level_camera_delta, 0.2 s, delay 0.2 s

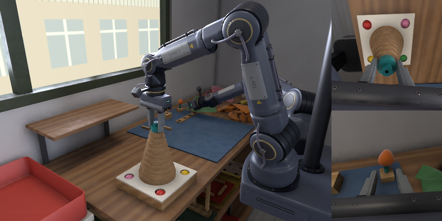R 126 528 1592, -67 35 66, 70 0 71, 38. L -35 351 816, 0 100 0, -71 0 71, 38. Base. Camera 591, 0 34 94, 100 0 0

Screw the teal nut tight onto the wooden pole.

R500500500 L500500500500507500496 B500500500
